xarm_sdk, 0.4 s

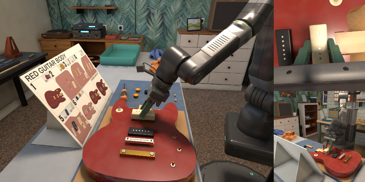R 501 298 92, 43 12 -90, 27 -96 0, 34. Camera 307 824 471, 34 -82 -47, -92 -39 0
arm.set_servo_cartesian([500.6, 298.0, 91.7, 179.9, -26.4, 15.9])
arm.set_gripper_position(266)

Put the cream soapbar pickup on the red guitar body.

arm.set_servo_cartesian([500.8, 296.7, 91.0, 179.9, -26.4, 15.9])
arm.set_gripper_position(0)
